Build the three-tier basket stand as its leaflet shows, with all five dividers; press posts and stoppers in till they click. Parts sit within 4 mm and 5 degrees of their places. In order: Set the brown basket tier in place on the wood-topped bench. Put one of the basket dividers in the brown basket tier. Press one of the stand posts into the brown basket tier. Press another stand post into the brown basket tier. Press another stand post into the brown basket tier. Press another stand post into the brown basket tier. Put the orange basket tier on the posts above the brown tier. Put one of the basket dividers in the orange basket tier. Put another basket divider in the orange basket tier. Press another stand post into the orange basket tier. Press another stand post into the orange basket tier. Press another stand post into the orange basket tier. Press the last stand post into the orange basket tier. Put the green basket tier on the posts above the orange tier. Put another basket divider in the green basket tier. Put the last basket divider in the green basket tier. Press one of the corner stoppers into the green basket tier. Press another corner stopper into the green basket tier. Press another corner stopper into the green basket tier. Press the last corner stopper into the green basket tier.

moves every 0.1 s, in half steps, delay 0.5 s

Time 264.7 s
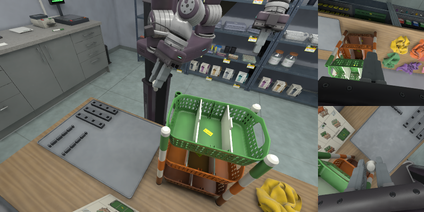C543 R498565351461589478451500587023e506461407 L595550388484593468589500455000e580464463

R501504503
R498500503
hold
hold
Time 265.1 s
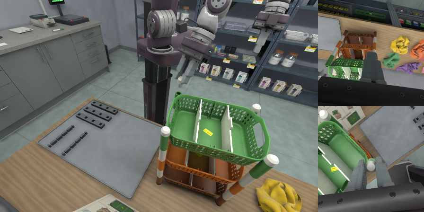C543 R517564353465590473438500579023e511461408 L595550388484593468589500455000e580464463

hold
R499498502
R496498502
hold
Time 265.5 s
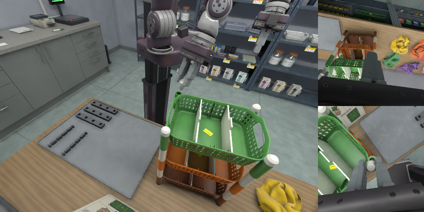C543 R518566353466590473438500578023e512462407 L595550388484593468589500455000e580464463

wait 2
R499500502
R498504499
R495506497
R492508498
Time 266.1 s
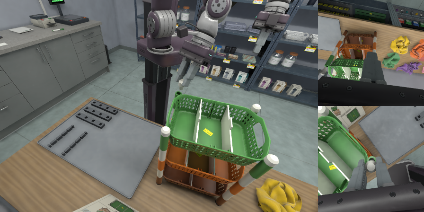C543 R518566353466590473438500578023e512462407 L595550388484593468589500455000e580464463

R494508499497500501500
R494506499
R497506498
R497508501
R499510502
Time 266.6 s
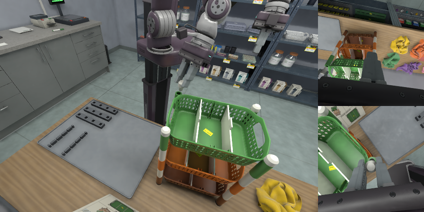C543 R517567352466590473438500578023e512462406 L595550388484593468589500455000e580464463

R499510502
R499510502
R501510503
R501510503
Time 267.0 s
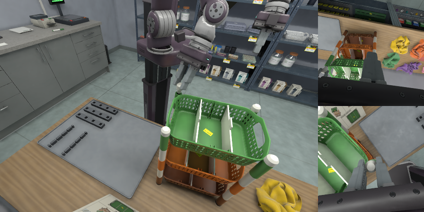C543 R516569351466590472438501578023e513463404 L595550388484593468589500455000e580464463

R501508503
R499508502
R499510502
R499512502
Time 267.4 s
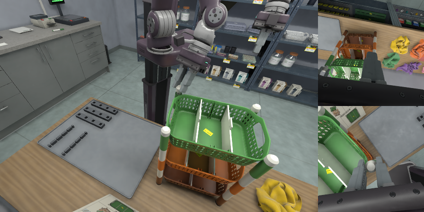C543 R516572351466590472438500578023e514464403 L595550388484593468589500455000e580464463

R499516502
R499522502
R499524502
R500500500
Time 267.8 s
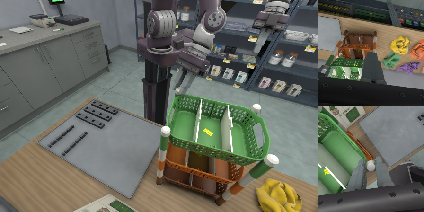C543 R516574351466590472438500578023e515465401 L595550388484593468589500455000e580464463

hold
hold
hold
hold
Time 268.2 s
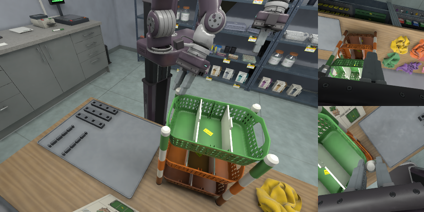C543 R516574352465589471438501578023e515466401 L594550388484593468589500455000e580464463

hold
R500498500500500500518 L500500500500500500540
L499500502500500500540
L499498502500500500540
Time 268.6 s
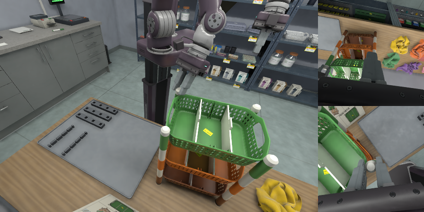C543 R516574352465590472438500578023e515465401 L595551388484593468589500455000e580464463

L499498502500500500540
L500498504500500500540
L500498504500500500514
hold
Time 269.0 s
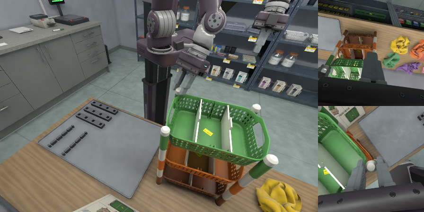C543 R516574351465590472438500578040e515465401 L595550388484593468589500455013e580464463

hold
R499492502
R499482502
R493464496495500497500
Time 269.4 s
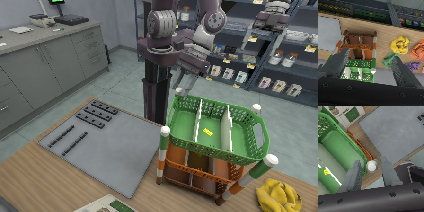C543 R516574351465590472438500578041e515465401 L595550388484593469589501455093e580464463

R486444480486500496500
R465436456476500497540
R440438432462500498540e465486528
R416448430461500503540e470488519
R399456447474502508522e474490513
